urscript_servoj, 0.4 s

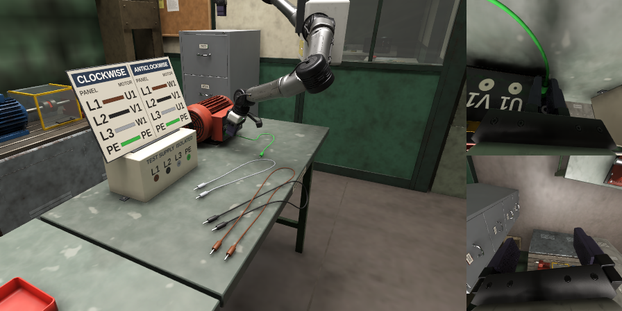R joints 134 42 -118 83 -60 97 -145, 541 -304 1427, 0 0 -100, 0 100 0, 94. L joints 12 72 -46 115 48 -50 25, 399 387 933, 36 -13 -93, 34 94 0, 13. Torso joints 492. Camera 239 1608 1374, 11 -90 -41, -99 -12 0
servoj([2.3379, 0.7385, -2.0681, 1.4573, -1.0404, 1.6959, -2.5301]) # right
rq_move(0) # right
servoj([0.2099, 1.2502, -0.7951, 2.0088, 0.8382, -0.8659, 0.4360]) # left
rq_move(221) # left
set_torso([0.492])

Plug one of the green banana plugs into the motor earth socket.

servoj([2.3371, 0.7338, -2.0673, 1.4446, -1.0417, 1.6984, -2.5374]) # right
servoj([0.2710, 1.2180, -0.8205, 1.9821, 0.8414, -0.8746, 0.4272]) # left
rq_move(255) # left
